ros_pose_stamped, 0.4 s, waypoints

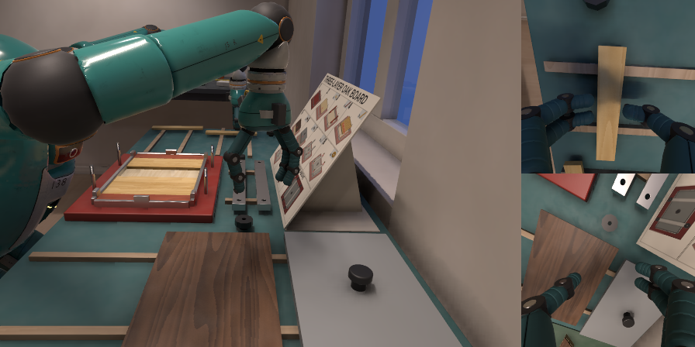R 569 -279 951, 0 -2 -100, 90 43 0, 71, tips 0 -45 145, 12 44 146, -12 44 147. L 571 458 851, 2 2 -100, -7 -100 -2, 33, tips 0 26 130, 12 -24 131, -12 -24 131. Base. Camera 492 -827 1178, 12 92 -36, 99 -12 4
right_pose: {position: {x: 0.5694, y: -0.2789, z: 0.9515}, orientation: {x: 0.532, y: 0.847, z: -0.006, w: 0.006}}
right_gripper: {position: 0.0714}
right_thumb: {thumb_x: 0.0000, thumb_y: -0.0449, thumb_z: 0.1455}
right_index: {index_x: 0.0115, index_y: 0.0435, index_z: 0.1463}
right_middle: {middle_x: -0.0115, middle_y: 0.0438, middle_z: 0.1465}
left_pose: {position: {x: 0.5714, y: 0.4579, z: 0.8508}, orientation: {x: -0.999, y: 0.037, z: -0.008, w: 0.009}}
left_gripper: {position: 0.0327}
left_thumb: {thumb_x: 0.0000, thumb_y: 0.0257, thumb_z: 0.1296}
left_index: {index_x: 0.0115, index_y: -0.0240, index_z: 0.1309}
left_middle: {middle_x: -0.0115, middle_y: -0.0242, middle_z: 0.1307}
base: {forward: 0.0000, left: 0.0000, turn_left: 0.000}

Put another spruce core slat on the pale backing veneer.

right_pose: {position: {x: 0.5696, y: -0.2790, z: 0.9521}, orientation: {x: 0.532, y: 0.847, z: -0.005, w: 0.006}}
right_thumb: {thumb_x: 0.0000, thumb_y: -0.0452, thumb_z: 0.1450}
right_index: {index_x: 0.0115, index_y: 0.0429, index_z: 0.1466}
right_middle: {middle_x: -0.0115, middle_y: 0.0442, middle_z: 0.1463}
left_pose: {position: {x: 0.5715, y: 0.4579, z: 0.8342}, orientation: {x: -0.999, y: 0.037, z: -0.007, w: 0.011}}
left_gripper: {position: 0.0321}
left_index: {index_x: 0.0115, index_y: -0.0239, index_z: 0.1309}
left_middle: {middle_x: -0.0115, middle_y: -0.0243, middle_z: 0.1306}
base: {forward: 0.0001, left: 0.0002, turn_left: 0.000}
